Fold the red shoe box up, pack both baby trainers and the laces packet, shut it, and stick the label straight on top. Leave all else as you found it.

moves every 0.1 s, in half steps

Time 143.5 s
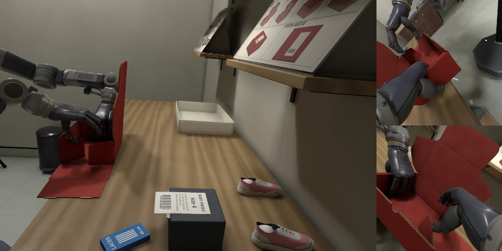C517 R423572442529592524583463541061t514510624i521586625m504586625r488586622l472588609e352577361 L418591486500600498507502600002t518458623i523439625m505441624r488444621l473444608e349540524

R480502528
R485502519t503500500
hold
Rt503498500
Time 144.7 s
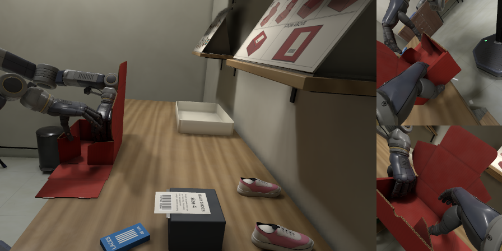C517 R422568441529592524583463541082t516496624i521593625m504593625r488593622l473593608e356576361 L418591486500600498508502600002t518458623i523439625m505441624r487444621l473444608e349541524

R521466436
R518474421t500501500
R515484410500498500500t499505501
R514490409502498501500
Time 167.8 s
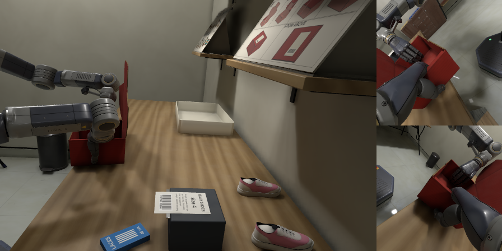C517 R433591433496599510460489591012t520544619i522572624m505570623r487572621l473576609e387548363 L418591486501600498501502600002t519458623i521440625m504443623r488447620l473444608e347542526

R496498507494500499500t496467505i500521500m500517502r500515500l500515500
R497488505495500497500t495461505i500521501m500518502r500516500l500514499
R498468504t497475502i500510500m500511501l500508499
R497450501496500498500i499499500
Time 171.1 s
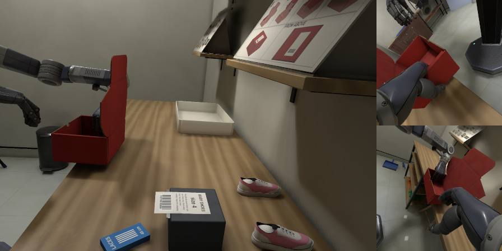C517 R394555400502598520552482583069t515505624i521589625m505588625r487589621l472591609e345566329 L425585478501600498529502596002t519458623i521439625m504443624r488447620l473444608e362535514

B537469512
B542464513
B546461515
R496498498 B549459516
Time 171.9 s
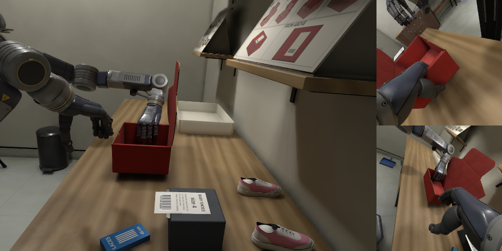C517 R445555390500598520545482588069t515505624i521589625m505588625r487589621l472591609e401566315 L469586470500600498520502598002t519458623i521439625m504443623r488447620l473444608e402535501

B536469512
B529475509
B521482507
B512490504
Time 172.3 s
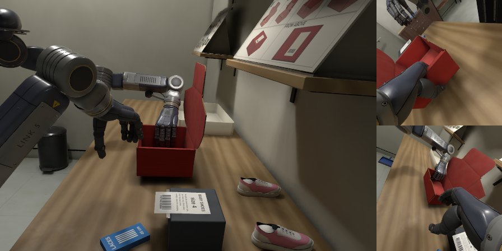C517 R462555387499598520542482589069t515505624i521589625m505588625r487589621l472591609e421566312 L483586468500600498517502598002t519458623i521439625m504443624r488447620l473444608e415535497

hold
hold
hold
hold
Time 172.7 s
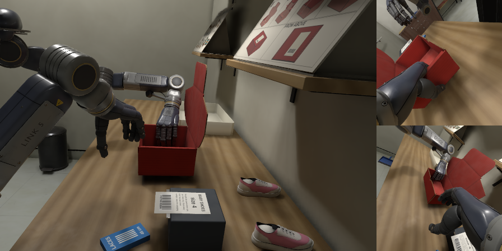C517 R462555387500598520542482589069t515505624i521589625m505588625r487589621l472591609e422566311 L483585468501600498517502599002t519458623i521439625m504443624r488447620l473444608e416535497

hold
hold
hold
hold
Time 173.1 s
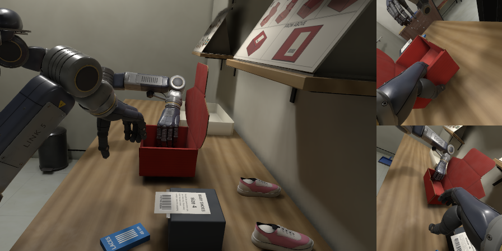C517 R463555387499598520542482589069t515505624i521589625m505588625r487589621l472591609e422566311 L484586468500600498517502599002t519458623i521439625m504443624r488447620l473444608e416535497

hold
hold
L491500500
L481500501
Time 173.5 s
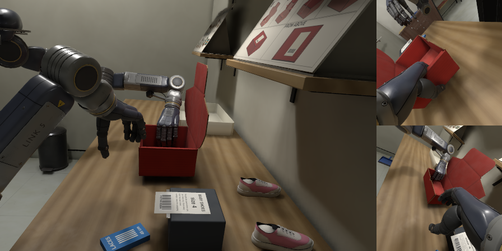C517 R463555387499598520542482589069t515505624i521589625m505588625r487589621l472591609e422566311 L483586468500600498517502598002t519458623i521439625m504443623r488447620l473444608e416535497

L469502503
L461504504
L461508504
L467510502499500502500
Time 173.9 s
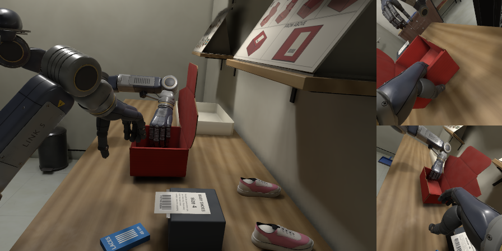C517 R463555387500598520542482589069t515505624i521589625m505588625r487589621l472591609e422566311 L476587469501600498517502599002t519458623i521439625m504443624r488447620l473444608e409540502

L477512501
L487514499
L493512501
L497508501
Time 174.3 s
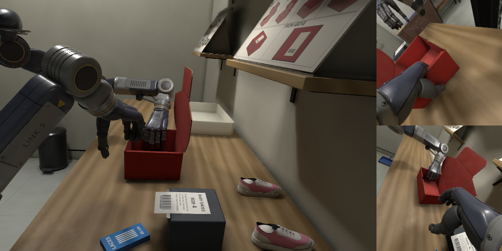C517 R463555387499598520542482589069t515505624i521589625m505588625r487589621l472591609e422566311 L473590469500600498517502599002t519458623i521439625m504443624r488447620l473444608e406543503

L498504499
L498500499
hold
hold
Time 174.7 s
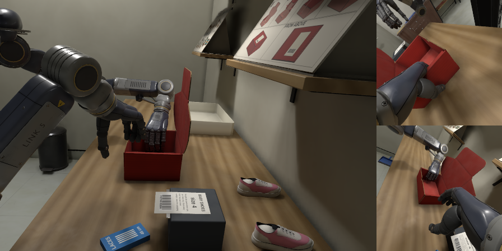C517 R463555387500598520542482589069t515505624i521589625m505588625r487589621l472591609e422566311 L473591469500600498517502599002t519458623i521439625m504443623r488447620l473444608e406543503

R514502496499498497500 L497500501t501479490i500513495m500505498r500501500
R531504490497498494500 L497500501500500500500t501500500i500501500m500501500r500501500
R555508483497496489500 L497498501t500501500i500499500m500499500r500498500l500498500
R576512478494494485500 L498494499t500502500i500497500m500497500r500497500l500497500
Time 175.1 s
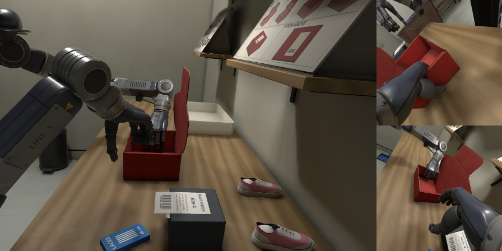C517 R470556385504598518539482590069t515505624i521589625m505588625r487589621l472591609e424565311 L473591469500600498517502598006t519461624i521438626m504442624r488447620l473444608e406543503

R588514473493492484500 L498492499t500502500i500496500m500496500r500495500l500495500
R593516472494492483500 L498488499t499511500i500492500m500491501r500490501l500491501
R593516472495492481500e528480495 L497482501t497521500i500485500m500483501r500487501l499483501
R593516472493492480500e531478494 L497474501t497526500i500479500m500479501r500476501l500479501
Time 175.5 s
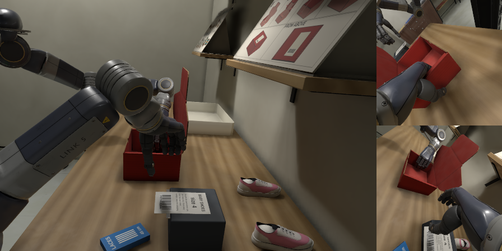C517 R491560379515598514531482593069t515505624i521589625m505588625r487589621l472591609e430561310 L473588469500600498517502599026t518471624i521428626m504432625r488436621l472433609e407542504

R593516472492494482500e534478500 L497452501t497523500i500480500m500478500r500479501l500477500e507476508
R594514470492494482500e535478503 L497430501i500490500m500487500r500485501e508466511
R593514472493492480500e536478506 L497416501t499507500r500491500e508464511
R593516472495492481500e538480510 L494410503500496500500i500501500l500498499e508464511
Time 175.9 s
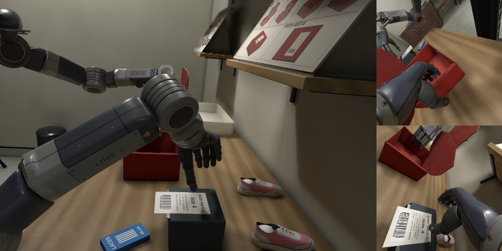C517 R513564372527596510523484596069t515505624i521589625m505588625r487589621l472591609e438556311 L473575469500600498517502599068t515494624i521411626m504411625r488414622l473411609e408536506

R593516472495492481500e542478512 L487422511497490501500e495474518
R593514472493492480500e542474514 L480442519495482502500
R595514473493492480500 L473464528495472502500
R593514472492494482500 L467480534492466502500
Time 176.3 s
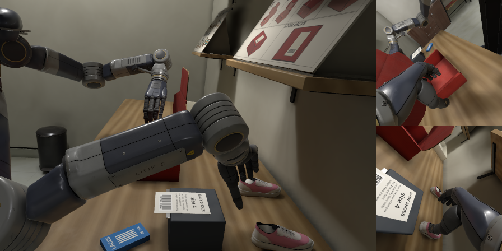C517 R536567365539592507515486598069t515505624i521589625m505588625r487589621l472591609e447550314 L470561473500600496503504600069t515495624i521411626m504411625r488411622l473412610e403533511

R588514473492494482500 L464488537492464502500
R582512476494494483500 L464488537492464502500
R562510482496494486500 L464488537492466502500
R539506487498496492500 L466486536492466502500
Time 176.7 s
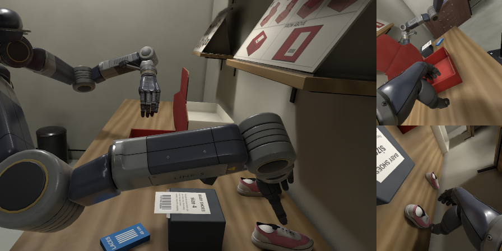C517 R554571360549587506509489599069t515505624i521589625m505589625r487589621l472591609e456545320 L462559481500599489476510597069t515495624i521411626m504411625r488411622l473412610e389539517

R517500494498500495500 L465488535492464502500e440518517
L465488535492464502500
L465488535492466502500
L468488533493470501500
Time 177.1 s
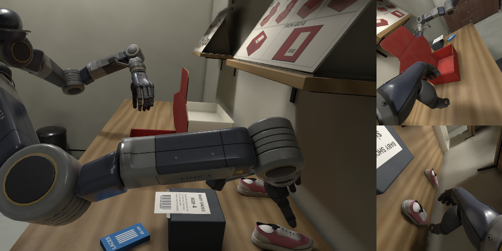C517 R556571359551586505508489599069t515505624i521589625m505588625r487589621l472591609e457544321 L455556488502599483451516586069t515495624i521411626m504411625r488411622l473412610e376544520

R497500501 L476492523495476502500
L485494515496484503500
hold
L496498503
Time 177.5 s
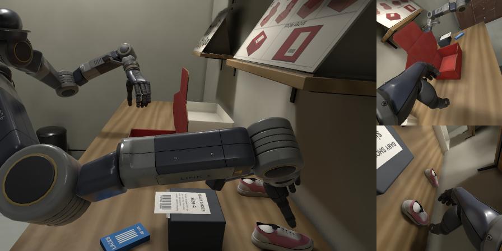C517 R556571359551586505508489599069t515505624i521589625m505588625r487589621l472591609e457544321 L452555492503598481440517578069t515495624i521411626m504411625r488411622l473412610e370546520

hold
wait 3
L498500499
R496496498
hold
